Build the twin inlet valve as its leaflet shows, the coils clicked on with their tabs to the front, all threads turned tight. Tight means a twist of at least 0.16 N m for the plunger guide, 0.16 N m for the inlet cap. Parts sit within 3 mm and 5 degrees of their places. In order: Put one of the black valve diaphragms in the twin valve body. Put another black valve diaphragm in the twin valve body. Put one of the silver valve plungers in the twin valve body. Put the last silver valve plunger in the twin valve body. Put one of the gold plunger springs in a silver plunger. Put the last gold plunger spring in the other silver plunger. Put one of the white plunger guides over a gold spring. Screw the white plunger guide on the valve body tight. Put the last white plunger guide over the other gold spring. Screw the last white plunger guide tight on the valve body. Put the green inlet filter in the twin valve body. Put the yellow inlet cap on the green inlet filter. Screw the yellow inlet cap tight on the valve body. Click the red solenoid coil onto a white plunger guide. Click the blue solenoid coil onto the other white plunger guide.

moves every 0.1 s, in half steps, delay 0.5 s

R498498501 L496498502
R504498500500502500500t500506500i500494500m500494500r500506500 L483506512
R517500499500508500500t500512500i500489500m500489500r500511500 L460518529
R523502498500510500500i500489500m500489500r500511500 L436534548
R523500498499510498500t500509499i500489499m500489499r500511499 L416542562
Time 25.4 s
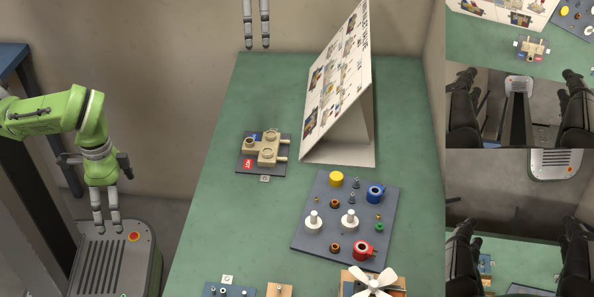C544 R424692419500600500502500600126t518426647i518574647m482574647r482426647e357650453 L506638497500600500498500400126t518574647i518426647m482426647r482574647e435593523

R527500497499514498500t500506500i500489500m500489500r500511500 L404550569
R537500494500518500500t500505500i500489500m500489500r500511500 L398552572
R547502492500520500500t500506500i500488500m500488500r500512500 L397554572
R551504492499520498500t500507500i500489500m500489500r500511500e529502487 L398554572e403564543
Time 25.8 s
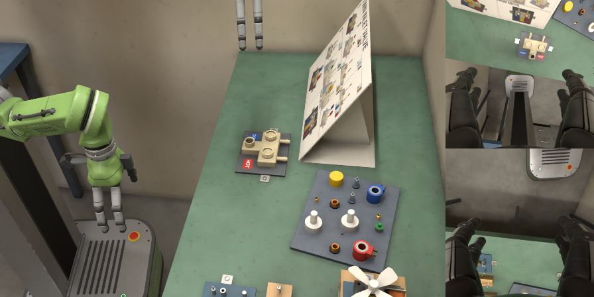C544 R426692419500600500506500600115t518435647i518566647m482566647r482434647e359650452 L501641501500600500497500400126t518574647i518426647m482426647r482574647e431597525

R549504491499520498500t500508500i500489500m500489500r500511500e545504482 L398556572
R546502490500520500500t500508500i500488500m500488500r500512500 L398556572
R549500491499520498500t500508500i500488500m500488500r500512500 L397554572
R545504493499520498500t500509500i500488500m500488500r500512500 L397556572
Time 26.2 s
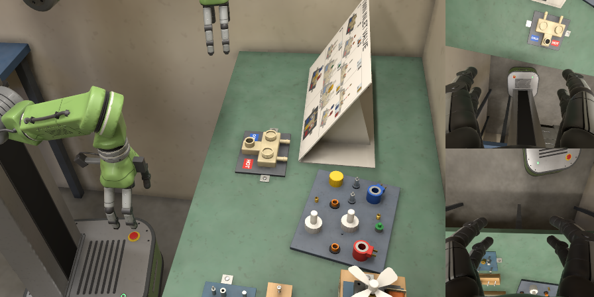C544 R434692417499600500517500599094t518443647i518553647m482553647r482447647e365651449 L481651515501600499498499400126t518574647i518426647m482426647r482574647e412611535

R539502494499518498500t500509500i500488500m500488500r500512500 L398556572
R528500494499514498500t500510500i500488500m500488500r500512500 L400554571
R523500497499510498500t500512500i500489500m500489500r500511500 L411546561
R519500498500508500500t500512500i500494500m500494500r500506500 L431536546
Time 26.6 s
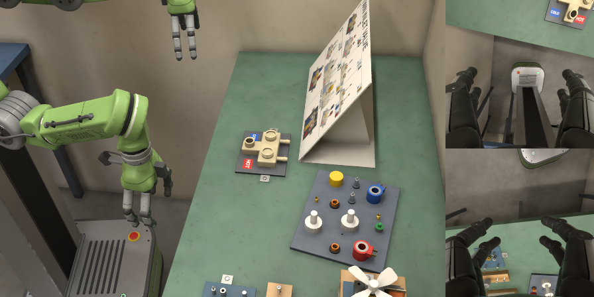C544 R446694415500600500533500594068t518454647i518537647m482537647r482463647e378652444 L457664532501600499498499400126t518574647i518426647m482426647r482574647e385630545

R514500498500506500500t500512500i500496500m500496500r500504500 L457524530
Rt500503499i500497499m500497499r500503499
Rt500509497i500483494m500483494r500517494 L495504502
Rt500502500i500499500m500499500r500501500
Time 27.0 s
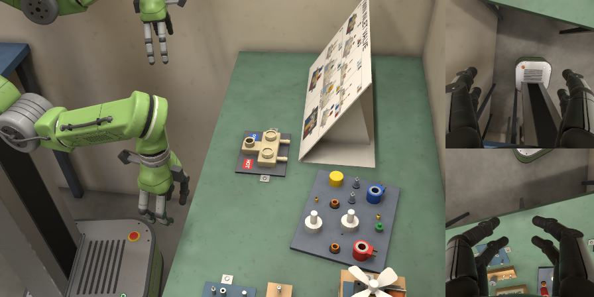C544 R453694414500600500543500590046t518464647i518526647m482526647r482474647e383652442 L439674544501600499498499400126t518574647i518426647m482426647r482574647e368637549

Rt500503501
Rt500501502
Rt500507498i500491497m500491497r500509497
R496498502t500502500i500501500m500501500r500499500 L496498502
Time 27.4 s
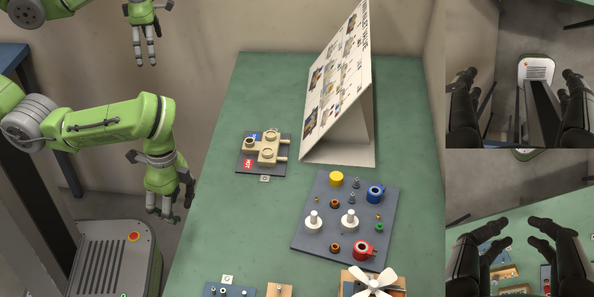C544 R455694414500600500546500589026t518476646i518517646m482517646r482483646e386652441 L431678549500600500498500400126t518574647i518426647m482426647r482574647e358640549

R496498502 L497498503
hold
Ri500504501m500504501r500496501
hold
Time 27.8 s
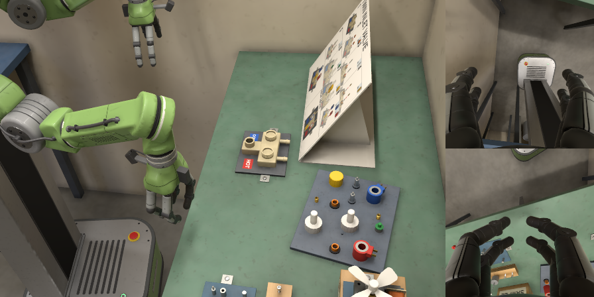C544 R455694414500600500546500589021t518480646i518517646m482517646r482483646e386652441 L431678549500600500498500400126t518574647i518426647m482426647r482574647e358640549

hold
B505498503
B515494509
B526490516
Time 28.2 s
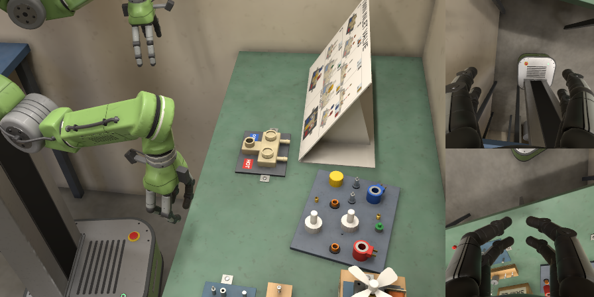C544 R455694414500600500546500589022t518481647i518518646m482518646r482482646e386652441 L431678550500600500498500400126t518574647i518426647m482426647r482574647e358639549

B535486522
B543483527
B550481531
B554480534
L498500501 B556479535
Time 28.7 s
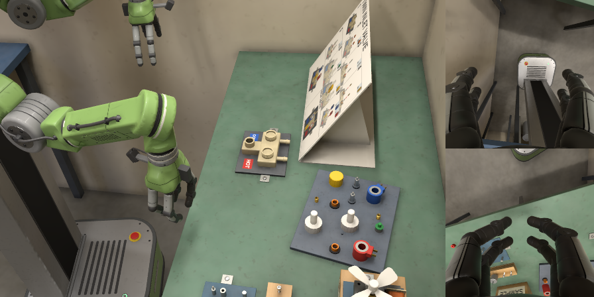C544 R459693415501600500544500590023t518481647i518519647m482519647r482481647e393652440 L432678550501600500499500400126t518574647i518426647m482426647r482574647e362639547

B555480535
B553481533
B549482531
B543483527
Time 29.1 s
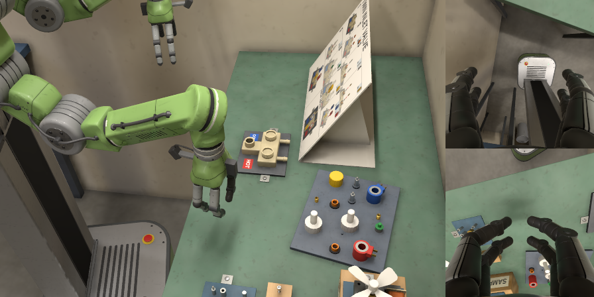C544 R482694416500600500538500592023t518481647i518519647m482519647r482481647e411652437 L446678549500600500506500400126t518574647i518426647m482426647r482574647e374639542

B535486522
B526490516
B515494510
hold
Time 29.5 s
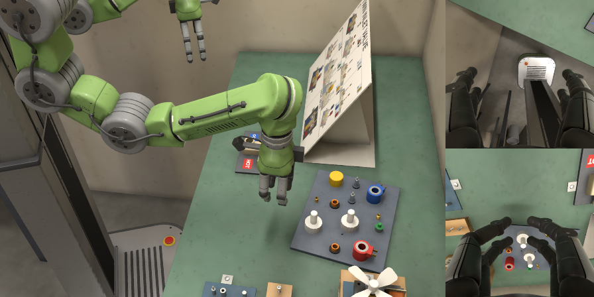C544 R514695422500600500528500596023t518481647i518519647m482519647r482481647e441652436 L465678551500600500517500401126t518574647i518426647m482426647r482574647e392639537

hold
R492494501
hold
hold
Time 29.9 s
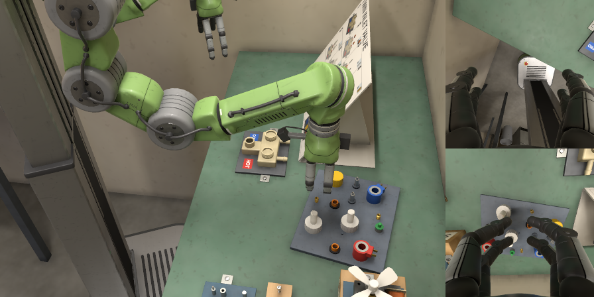C544 R535695427499600500522500598023t518481647i518519647m482519647r482481647e460652436 L477678553499600500523500403126t518574647i518426647m482426647r482574647e405639534

hold
hold
hold
hold
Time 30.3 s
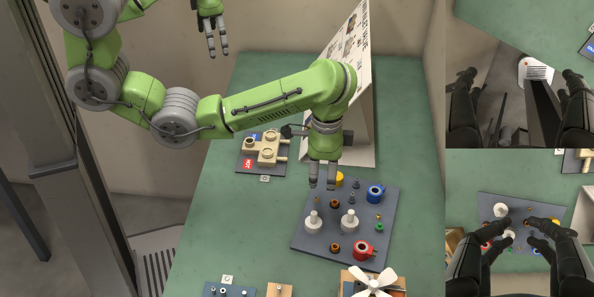C544 R535694428500600500521500598023t518481647i518519647m482519647r482481647e461652436 L476678553500600500524500403126t518574647i518426647m482426647r482574647e406639533

R492502473500490500500
R489510441500478500500
R488516411500466500500
R486520397500462498500
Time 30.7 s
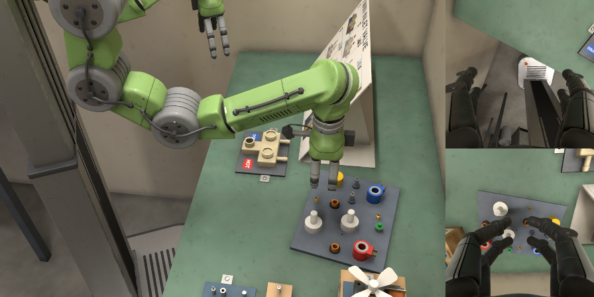C544 R536694428500600500521500598023t518481647i518519647m482519647r482481647e462652436 L478678553500600500524500403126t518574647i518426647m482426647r482574647e406639533

R488516407500466498500
R488510433498476500500
R491504467498488500500
hold
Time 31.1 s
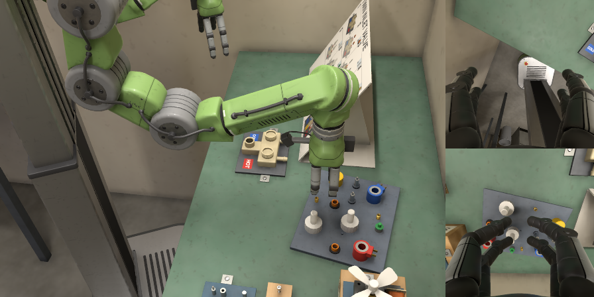C544 R535696420500600500510500599023t518481647i518519647m482519647r482481647e462652433 L477678553500600500524500403126t518574647i518426647m482426647r482574647e406639533

R498498502
hold
R500502500
R507524493
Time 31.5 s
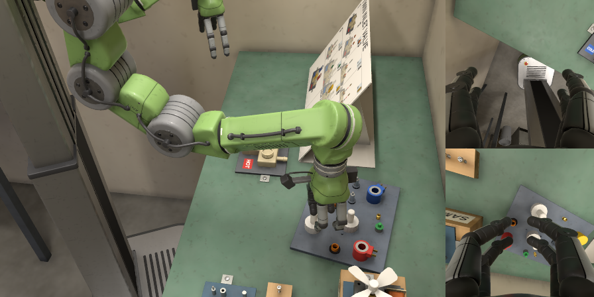C544 R533699404500600501490499599023t518481647i518519647m482519647r482481647e462651430 L477678553500600500524500403126t518574647i518426647m482426647r482574647e406639533

R514550488500498500500
R511570490
R501576496500500498500
R496562501
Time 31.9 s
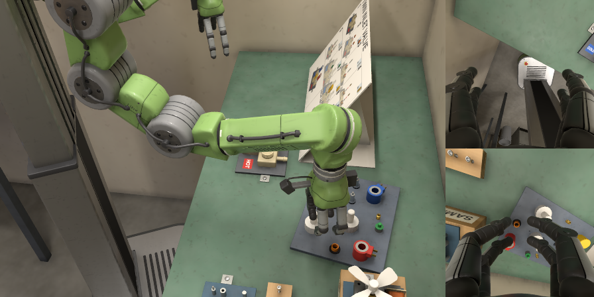C544 R533699403500600500488500599023t518481647i518519647m482519647r482481647e462652429 L477678553500600500524500403126t518574647i518426647m482426647r482574647e406639533

R496540501
R498518500
hold
hold
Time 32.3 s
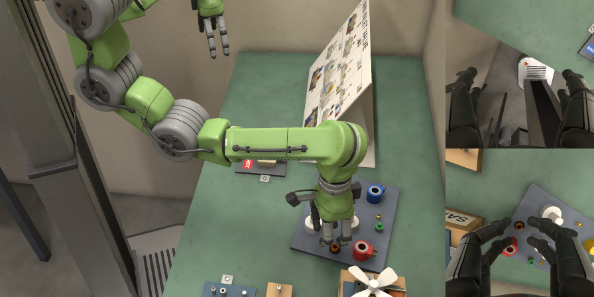C544 R535709401499600500487500599023t518481647i518519647m482519647r482481647e464654428 L477678553500600500524500403126t518574647i518426647m482426647r482574647e406639533

hold
hold
hold
R500498502
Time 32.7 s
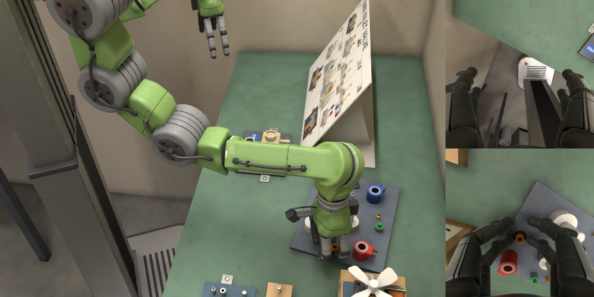C544 R535719401500600500487500599023t518481647i518519647m482519647r482481647e463657429 L477678553500600500524500403126t518574647i518426647m482426647r482574647e406639533

hold
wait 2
Rt500505500i500495500m500495500r500505500
R496500499
Rt500505500i500495500m500495500r500505500
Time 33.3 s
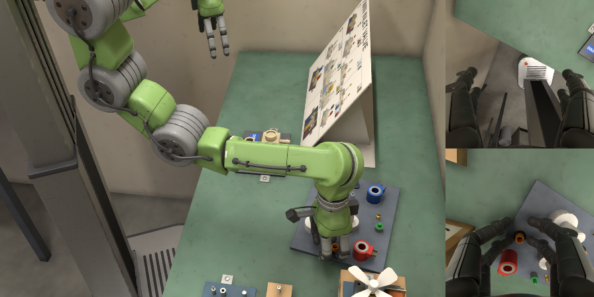C544 R535719401500600500487500599023t518481647i518519647m482519647r482481647e463657429 L477678553500600500524500403126t518574647i518426647m482426647r482574647e406639533

Rt500505500i500495500m500495500r500505500
Rt500505500i500495500m500495500r500505500
Rt500505500i500495500m500499500r500501500
Rt500505500i500495500
Rt500505500i500495500m500500499r500500499
Rt500505500i500495500
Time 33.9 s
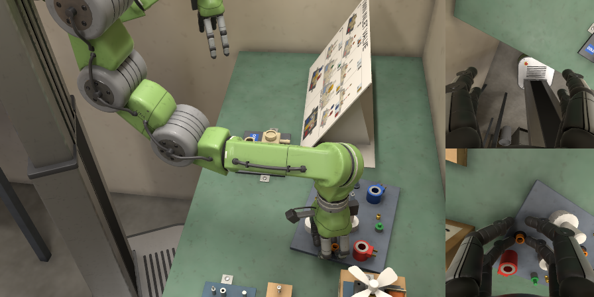C544 R535719401500600500487500599013t518486647i518515647m482515647r482485647e463657429 L477678553500600500524500403126t518574647i518426647m482426647r482574647e406639533

Rt500501499i500498499m500496499r500504499
Rt500504497i500493496m500491497r500509497
Rt500502498i500496497m500493498r500507498
hold
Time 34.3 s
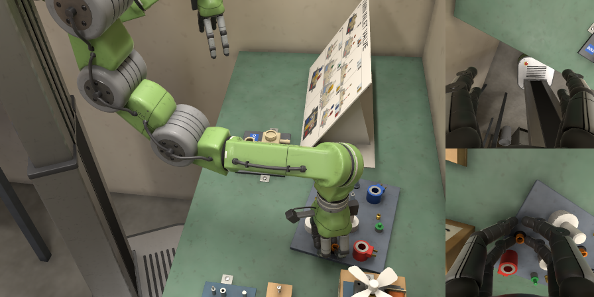C544 R535719401500600500487500599003t518491647i518510647m482514647r482486647e463657429 L477678553500600500524500403126t518574647i518426647m482426647r482574647e406639533

hold
hold
hold
hold
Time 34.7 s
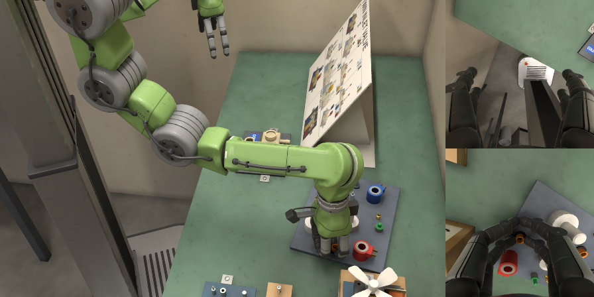C544 R535719401500600500487500599000t518494646i518507646m482514647r482486647e463657429 L477678553500600500524500403126t518574647i518426647m482426647r482574647e406639533

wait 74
R498476500
R497450505
R495428517500504500500
R487420536500508500500
R477442572500518500500
R468474606500526502500
R463494625500530502500
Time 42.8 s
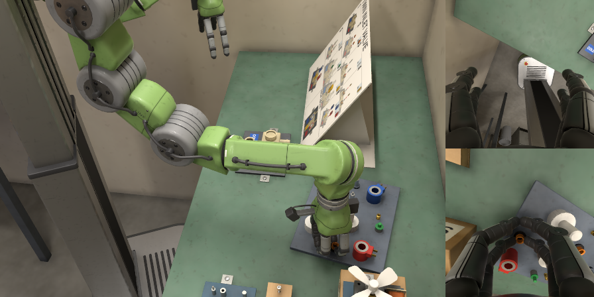C544 R535716401500600500487500599000t518494646i518507646m482514647r482486647e463656429 L477678553500600500524500403126t518574647i518426647m482426647r482574647e406639533

R463498629500530500500
R463502627502530500500
R463502625502530502500
R461502627502530502500
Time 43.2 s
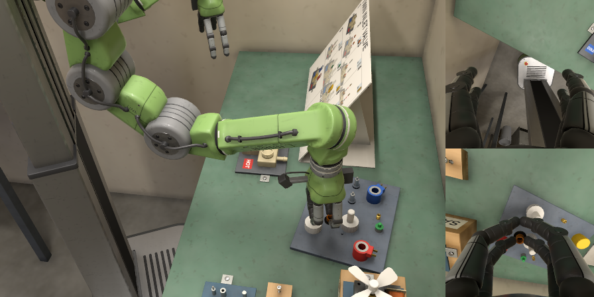C544 R531703415501600499500501600000t518494646i518507646m482514647r482486647e457655434 L477678553500600500524500403126t518574647i518426647m482426647r482574647e406639533

R461502627502530502500
R461500627502532500500
R461500627502532500500
R461502625504530501500
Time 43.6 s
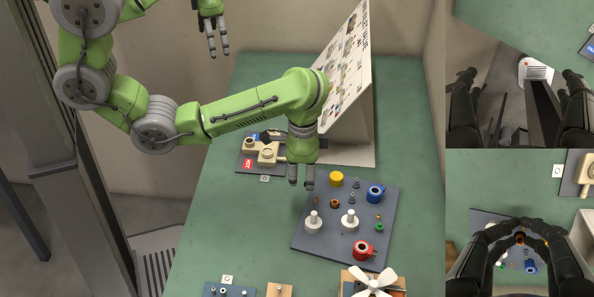C544 R524702438501600499519501598000t518494646i518507646m482514647r482486647e450657439 L477678553500600500524500403126t518574647i518426647m482426647r482574647e407639533

R465500617504528501500
R472500593502522502500
R478500566502516500500
R487500534
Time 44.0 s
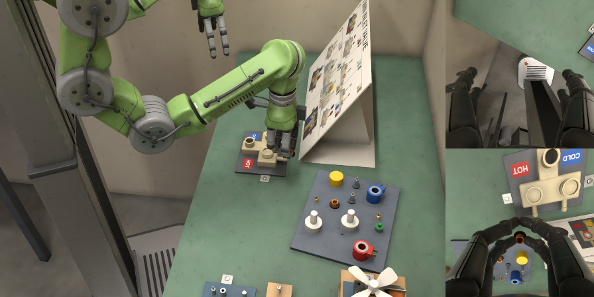C544 R516702465501600498541501591000t518494646i518507646m482514647r482486647e446660442 L477678553500600500524500403126t518574647i518426647m482426647r482574647e407639533

R494500511
hold
hold
hold
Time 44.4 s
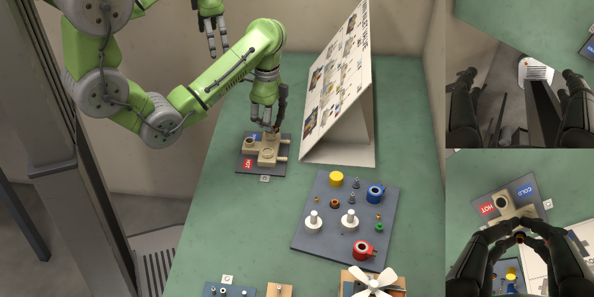C544 R510703488500600499557501582000t518494646i518507646m482514647r482486647e448661447 L477678553500600500524500403126t518574647i518426647m482426647r482574647e406639533

hold
R500498500500502500500
R500500498
R498500498500500500500
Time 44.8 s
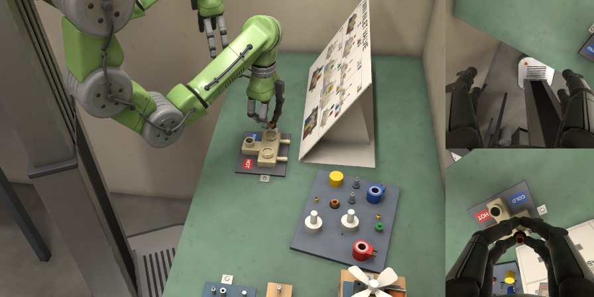C544 R509703490500600500558500581000t518494646i518507646m482514647r482486647e448661448 L477678553500600500524500403126t518574647i518426647m482426647r482574647e406639533

hold
hold
hold
R497512505
R496524511
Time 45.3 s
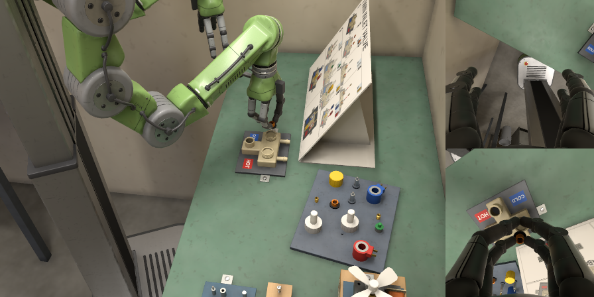C544 R509703490500600500559500581000t518494646i518507646m482514647r482486647e448661448 L477678553500600500524500403126t518574647i518426647m482426647r482574647e406639533

R495530509
R496528503
R498522498
R498514498
R498506498
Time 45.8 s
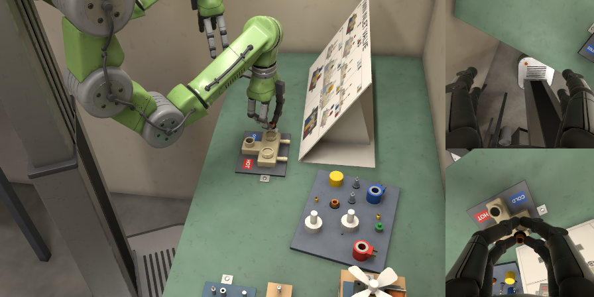C544 R509704490500600500558500581000t518494646i518507646m482514647r482486647e448662448 L477678553500600500524500403126t518574647i518426647m482426647r482574647e406639533

R498502498
hold
hold
hold
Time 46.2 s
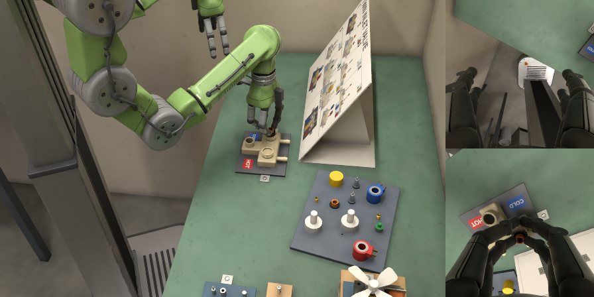C544 R509710492500600500558500581000t518494646i518507646m482514647r482486647e448664448 L477678553500600500524500403126t518574647i518426647m482426647r482574647e406639533

Rt500498500i500500499m500497499r500503499
Rt500491501i500507501m500502500r500498500
Rt500487501i500512501m500506500r500495500
Rm500506500r500494500
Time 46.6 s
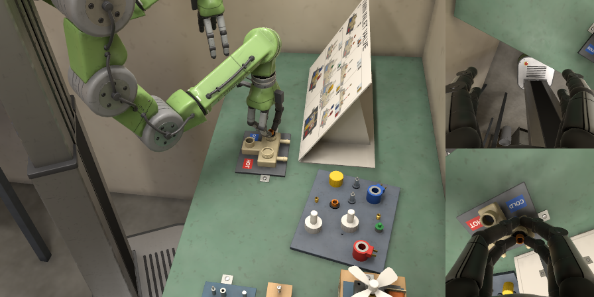C544 R509711491500600500558500581000t518494646i518507646m482513647r482486647e447664447 L477678553500600500524500403126t518574647i518426647m482426647r482574647e406639533

hold
Rm500502500r500498500
hold
hold
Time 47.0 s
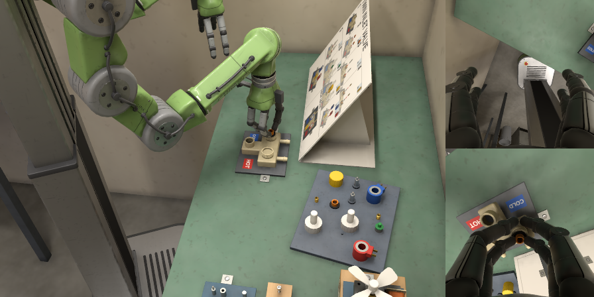C544 R509711491500600500558500581005t518489646i518510646m482515647r482485647e447664447 L477678553500600500524500403126t518574647i518426647m482426647r482574647e406639533

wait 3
R499478496500498500500
R506460489500488500500
R526460460500460500500
R546472428500430500500
R557484408500412500500
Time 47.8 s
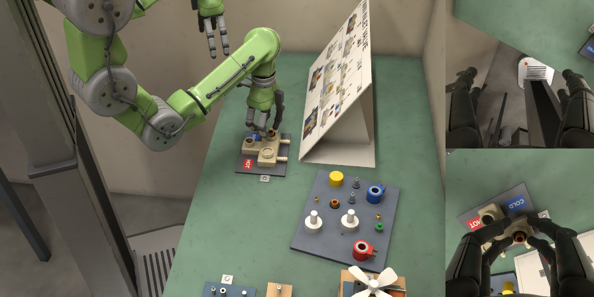C544 R509711491500600500558500581022t518481647i518519647m482520647r482480647e447664447 L477678553500600500524500403126t518574647i518426647m482426647r482574647e406639533

R562494401500404500500
R563498399498402500500
R565500399498402498500
R564500401500402498500
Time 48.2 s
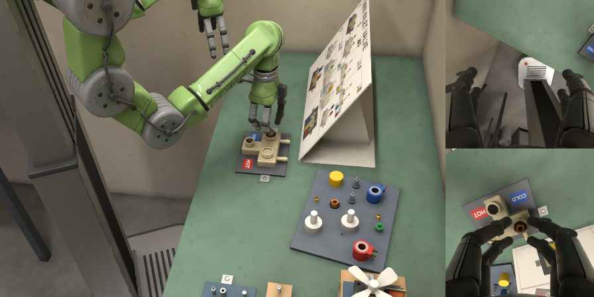C544 R513704486500600500541500591022t518481647i518519647m482520647r482480647e449661447 L477678553500600500524500403126t518574647i518426647m482426647r482574647e406639533

R564498401500400498500
R564498403498402498500
R559498410498410498500
R546502428500430498500e538472482 Le500502500
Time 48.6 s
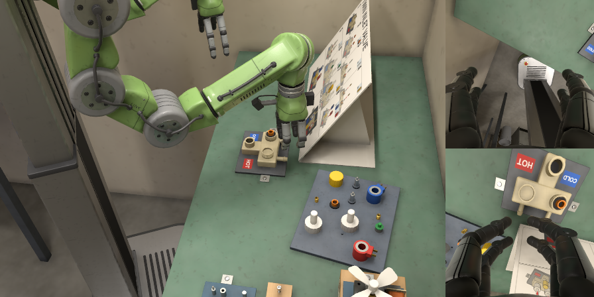C544 R526703465499600500473499596022t518481647i518519647m482520647r482480647e455657444 L477678553500600500524500403126t518574647i518426647m482426647r482574647e406639533

R531506451500452498500
R515504477499474496500
R501502494
hold
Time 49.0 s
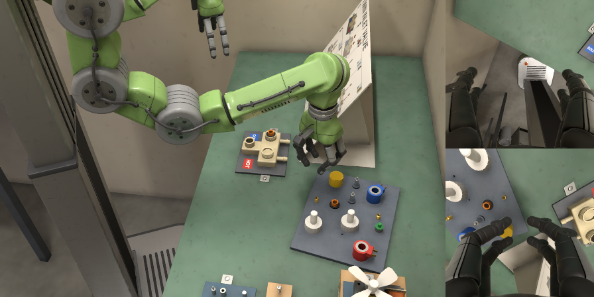C544 R540703445499600500416499555022t518481647i518519647m482520647r482480647e466652440 L477678553500600500524500403126t518574647i518426647m482426647r482574647e406639533

hold
hold
hold
R500522502
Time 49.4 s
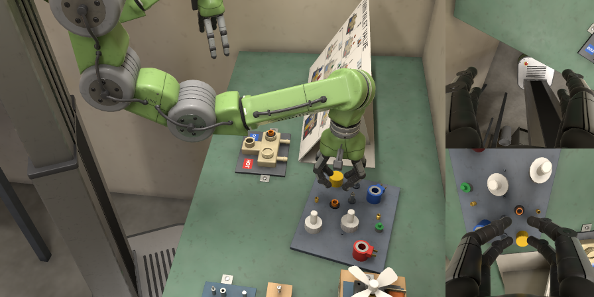C544 R546704436500600501404500527022t518481647i518519647m482520647r482480647e469650438 L477678553500600500524500403126t518574647i518426647m482426647r482574647e406640533

R501544504498500500500
R499554504
R498550500500500500500
R496542501
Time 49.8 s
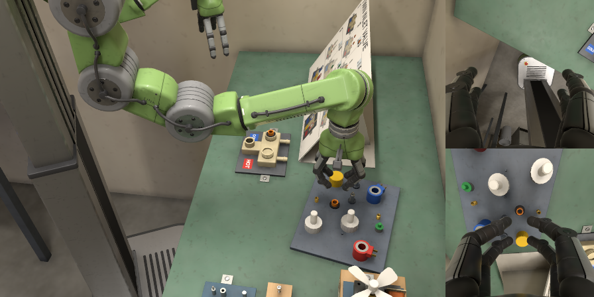C544 R546704436501600501404500527022t518481647i518519647m482520647r482480647e469650438 L477678553500600500524500403126t518574647i518426647m482426647r482574647e406640533

R498528500
R496514501
hold
hold
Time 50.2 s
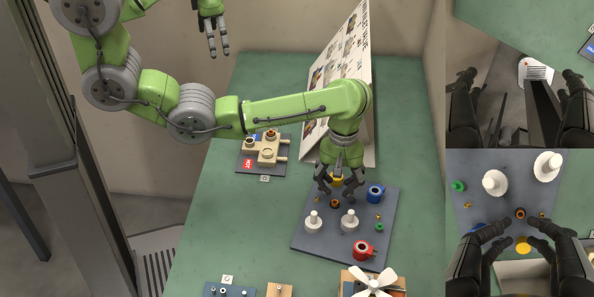C544 R546714436500600500404500527022t518481647i518519647m482520647r482480647e469652438 L477678553500600500524500403126t518574647i518426647m482426647r482574647e406640533

hold
hold
Rt500504500i500497500m500497500r500503500
Rt500506500i500495500m500495500r500505500
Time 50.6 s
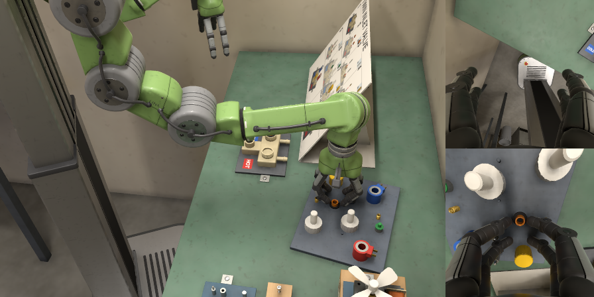C544 R546719436500600500404500527022t518481647i518519647m482520647r482480647e469653438 L477678553500600500524500403126t518574647i518426647m482426647r482574647e406640533

Ri500495500m500495500r500505500
Rt500506500i500495500m500495500r500506500
Rt500506500i500495500m500495500r500506500
Rt500501500i500499500m500495500r500506500
Rm500495500r500506500
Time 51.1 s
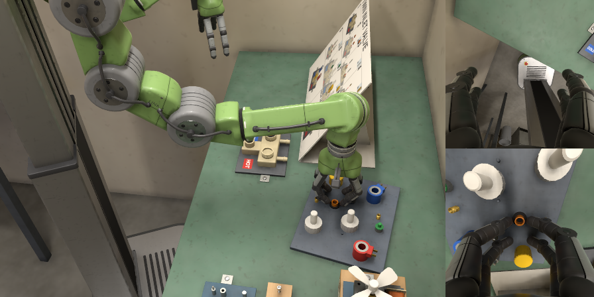C544 R546719436500600500404500527020t518483647i518518647m482518647r482482647e469653438 L477678553500600500524500403126t518574647i518426647m482426647r482574647e406640533

Ri500499499m500495500r500506500
Rt500500499m500495500r500505500
Rt500503499i500496499m500498499r500502499
Rt500507498i500491497m500494497r500506497
